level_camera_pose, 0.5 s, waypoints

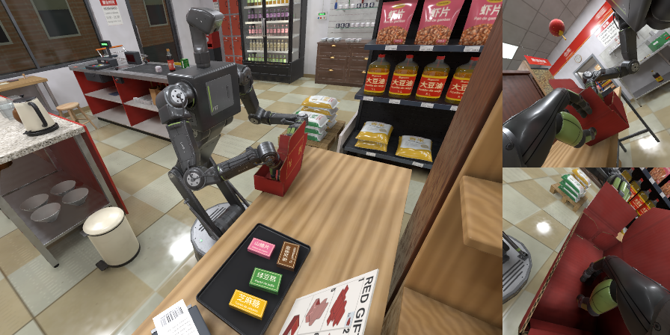R 77 658 857, -2 100 -6, 61 5 79, 25, tips 15 27 124, 24 66 125, 7 67 125, -10 40 66, -21 39 59. L 156 591 1069, -29 63 -72, 24 78 58, 26, tips 15 -26 124, 24 -67 126, 7 -67 126, -10 -40 66, -22 -39 59. Base. Camera 1477, -4 56 83, 100 7 0
R519665464498600494561505579025t500500500i500500500m500500500r500500500l500500500 L539648517471563428524578558026t500500500i500500500m500500500r500500500l500500500 B500500500

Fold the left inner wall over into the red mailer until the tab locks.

R518667464507599488561505579033i502517502m500499500r500500499l500500499 L531646503473573438531568566026i500499500m499499500
